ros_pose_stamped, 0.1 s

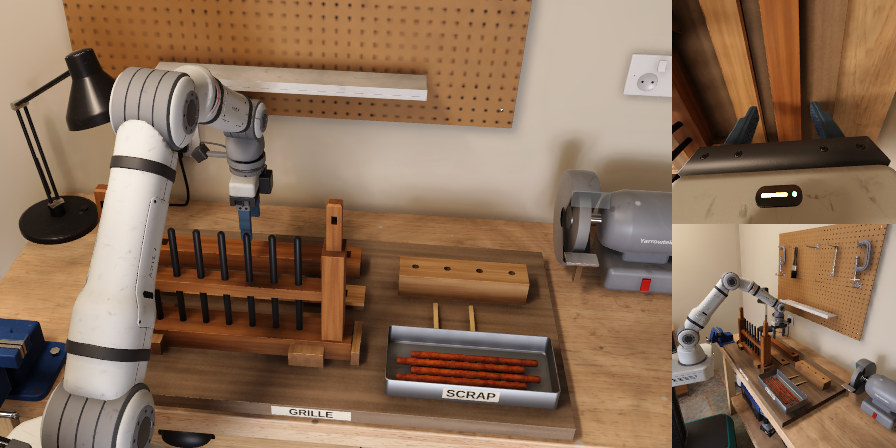R 646 63 134, 0 0 -100, 97 23 0, 70. Camera -455 -477 1001, 77 26 -58, 32 -95 1
pose: {position: {x: 0.6458, y: 0.0626, z: 0.1342}, orientation: {x: -0.620, y: -0.784, z: 0.000, w: 0.000}}
gripper: {position: 0.0700}

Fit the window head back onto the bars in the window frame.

pose: {position: {x: 0.6488, y: 0.0633, z: 0.1049}, orientation: {x: -0.620, y: -0.784, z: 0.000, w: 0.000}}
